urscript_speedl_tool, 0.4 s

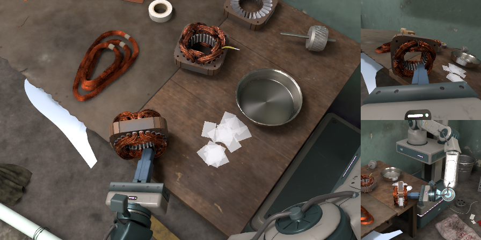R -71 736 271, 15 16 98, 96 -27 -10, 0. Camera 782, 0 90 43, 100 0 0

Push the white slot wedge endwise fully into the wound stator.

speedl(in_tool([0.000, 0.000, 0.000, 0.00, 0.00, 0.00]), a=5)
rq_move(247)
